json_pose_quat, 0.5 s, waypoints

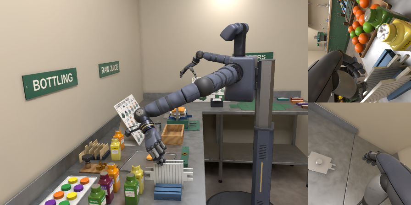R 540 -449 1167, 0 0 -100, 100 0 0, 96, tips 15 -24 116, 21 118 117, 4 118 118, -13 119 114, -27 114 95. L 251 771 959, -55 -18 -82, 31 -95 0, 16, tips 15 -31 124, 24 -63 125, 6 -62 125, -10 -40 66, -22 -39 60. Base. Camera -156 1631 1414, 44 -87 -21, -90 -44 -5
{"right": {"position": [0.540, -0.449, 1.167], "rotation": [0.000, -0.708, -0.707, 0.000], "gripper": 0.096, "thumb": [0.015, -0.024, 0.116], "index": [0.021, 0.118, 0.117], "middle": [0.004, 0.118, 0.118], "ring": [-0.013, 0.119, 0.114], "little": [-0.027, 0.114, 0.095]}, "left": {"position": [0.251, 0.771, 0.959], "rotation": [0.049, 0.941, 0.151, -0.299], "gripper": 0.016, "thumb": [0.015, -0.031, 0.124], "index": [0.024, -0.063, 0.125], "middle": [0.006, -0.062, 0.125], "ring": [-0.010, -0.040, 0.066], "little": [-0.022, -0.039, 0.060]}, "base": [0.000, 0.000, 0.000]}

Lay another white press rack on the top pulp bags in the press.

{"right": {"position": [0.541, -0.450, 1.167], "little": [-0.028, 0.115, 0.093]}, "left": {"position": [0.251, 0.770, 0.929], "rotation": [0.048, 0.941, 0.151, -0.299], "gripper": 0.007, "thumb": [0.015, -0.035, 0.124], "index": [0.024, -0.058, 0.125], "middle": [0.006, -0.058, 0.125], "little": [-0.021, -0.039, 0.060]}}
